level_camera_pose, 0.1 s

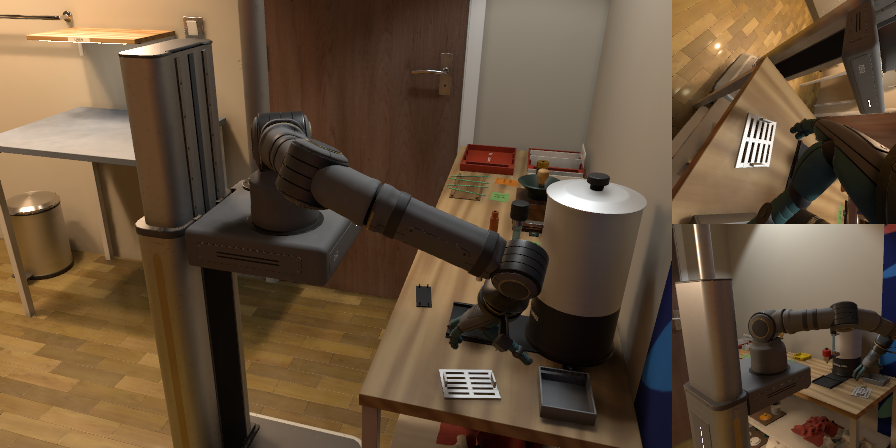R 241 578 757, 43 90 10, -68 25 69, 81, tips 13 -25 95, 18 103 96, 4 104 97. Base. Camera 661, 0 42 91, 100 1 0
R560645439543590510432525569081t500500500i500500500m500500500 B500500500

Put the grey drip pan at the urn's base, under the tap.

R565647442548588505449523583081t500500499i500500499
